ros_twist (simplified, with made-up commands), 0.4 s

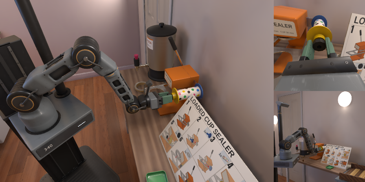R 421 496 990, 57 82 -1, 78 -54 32, 35. Base. Camera 783 -74 1585, -55 54 -63, 73 68 -6

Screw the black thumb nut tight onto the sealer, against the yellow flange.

twist: {linear: {x: 0.001, y: 0.001, z: 0.000}, angular: {x: 0.25, y: 0.32, z: 0.00}}
gripper: {position: 0.050}
cmd_vel: {linear: {x: 0.000, y: 0.000}, angular: {z: 0.000}}
